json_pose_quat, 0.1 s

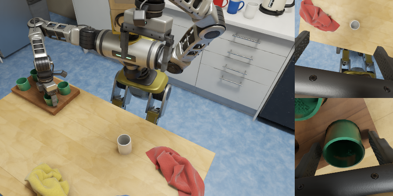R 301 -332 856, 11 -5 -99, 42 91 0, 80. L 383 219 1322, 21 -2 -98, -9 -100 0, 110. Base. Camera 832 422 1691, -64 -27 -72, -40 92 1
{"right": {"position": [0.301, -0.332, 0.856], "rotation": [0.060, 0.216, 0.974, -0.014], "gripper": 0.080}, "left": {"position": [0.383, 0.219, 1.322], "rotation": [0.006, 0.994, -0.042, 0.104], "gripper": 0.110}, "base": [0.000, 0.000, 0.000]}

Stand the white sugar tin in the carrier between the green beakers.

{"right": {"position": [0.301, -0.332, 0.869], "rotation": [0.061, 0.216, 0.974, -0.013]}, "left": {"position": [0.383, 0.220, 1.322]}}
